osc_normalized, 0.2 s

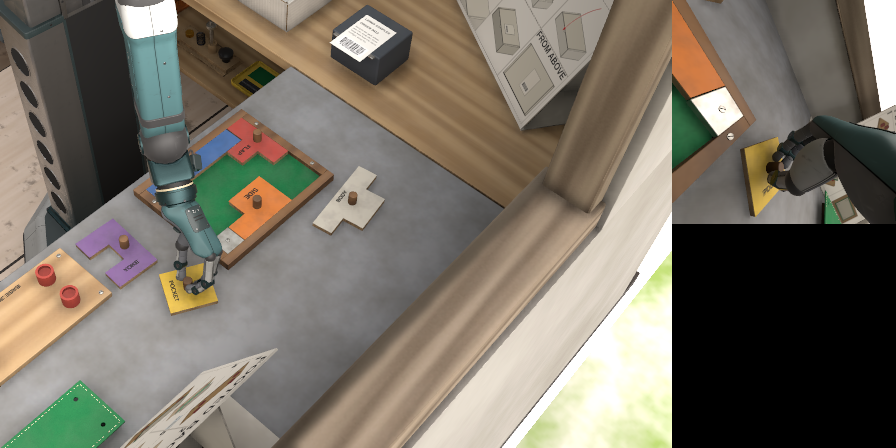R 550 -223 31, 3 -41 -91, 100 8 0, 13, tips 15 33 125, 24 61 126, 7 61 125. Base. Camera 1255 -688 1311, -39 45 -80, 69 72 7

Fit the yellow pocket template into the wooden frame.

[0.000, 0.000, 0.000, 0.000, 0.000, 0.000, 0.82, 0.000, 0.000, 0.000, 0.000, 0.000, 0.000, 0.000, 0.000, 0.000, 0.000, 0.000, 0.000]
